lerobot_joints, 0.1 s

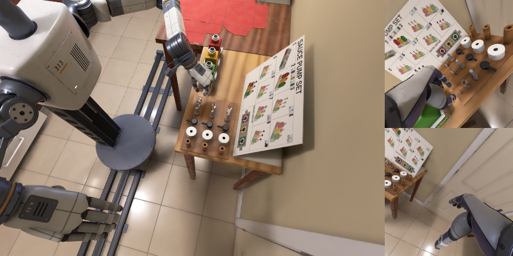R joints 16 112 13 113 106 -74 28, 431 -396 1193, 0 0 -100, 100 0 0, 96, tips 15 -12 123, 21 106 124, 4 106 125, -13 107 122, -28 104 102. L joints 79 44 -83 112 52 -71 57, 560 114 918, -1 0 -100, -96 26 1, 11, tips 15 -29 124, 15 -65 125, 6 -43 74, -10 -40 66, -21 -39 59. Torso joints 650. Base. Camera 656 -356 1626, -12 38 -92, 97 23 -3
{"right_j1.pos": 16.3, "right_j2.pos": 112.3, "right_j3.pos": 13.4, "right_j4.pos": 113.3, "right_j5.pos": 106.3, "right_j6.pos": -74.3, "right_j7.pos": 27.6, "right_grip.pos": 100, "right_thumb_x.pos": 15.0, "right_thumb_y.pos": -12.1, "right_thumb_z.pos": 123.1, "right_index_x.pos": 21.1, "right_index_y.pos": 105.7, "right_index_z.pos": 124.2, "right_middle_x.pos": 4.0, "right_middle_y.pos": 106.3, "right_middle_z.pos": 125.3, "right_ring_x.pos": -12.5, "right_ring_y.pos": 106.7, "right_ring_z.pos": 121.6, "right_little_x.pos": -28.1, "right_little_y.pos": 104.4, "right_little_z.pos": 102.2, "left_j1.pos": 78.9, "left_j2.pos": 43.6, "left_j3.pos": -82.9, "left_j4.pos": 112.0, "left_j5.pos": 52.5, "left_j6.pos": -70.7, "left_j7.pos": 57.1, "left_grip.pos": 11, "left_thumb_x.pos": 15.0, "left_thumb_y.pos": -28.6, "left_thumb_z.pos": 124.1, "left_index_x.pos": 15.4, "left_index_y.pos": -65.0, "left_index_z.pos": 125.3, "left_middle_x.pos": 6.2, "left_middle_y.pos": -43.5, "left_middle_z.pos": 74.3, "left_ring_x.pos": -9.5, "left_ring_y.pos": -40.2, "left_ring_z.pos": 65.6, "left_little_x.pos": -21.0, "left_little_y.pos": -39.0, "left_little_z.pos": 59.4, "t1.pos": 649.7, "forward.pos": 0.0, "left.pos": 0.0, "turn_left.pos": 0.0}

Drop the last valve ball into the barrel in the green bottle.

{"right_j1.pos": 16.4, "right_j2.pos": 112.2, "right_j3.pos": 13.4, "right_j4.pos": 113.4, "right_j5.pos": 106.3, "right_j6.pos": -74.3, "right_j7.pos": 27.7, "right_grip.pos": 100, "right_thumb_x.pos": 14.9, "right_thumb_y.pos": -12.0, "right_thumb_z.pos": 123.1, "right_index_x.pos": 21.1, "right_index_y.pos": 105.6, "right_index_z.pos": 124.3, "right_middle_x.pos": 3.9, "right_middle_y.pos": 106.3, "right_middle_z.pos": 125.3, "right_ring_x.pos": -12.6, "right_ring_y.pos": 106.7, "right_ring_z.pos": 121.6, "right_little_x.pos": -28.2, "right_little_y.pos": 104.3, "right_little_z.pos": 102.2, "left_j1.pos": 76.5, "left_j2.pos": 42.1, "left_j3.pos": -84.1, "left_j4.pos": 111.5, "left_j5.pos": 48.3, "left_j6.pos": -70.1, "left_j7.pos": 59.3, "left_grip.pos": 11, "left_thumb_x.pos": 15.1, "left_thumb_y.pos": -28.4, "left_thumb_z.pos": 124.1, "left_index_x.pos": 14.8, "left_index_y.pos": -64.7, "left_index_z.pos": 125.2, "left_middle_x.pos": 5.7, "left_middle_y.pos": -43.5, "left_middle_z.pos": 73.7, "left_ring_x.pos": -9.6, "left_ring_y.pos": -40.1, "left_ring_z.pos": 65.6, "left_little_x.pos": -20.8, "left_little_y.pos": -39.0, "left_little_z.pos": 59.4, "t1.pos": 649.8, "forward.pos": 0.0, "left.pos": 0.0, "turn_left.pos": 0.0}
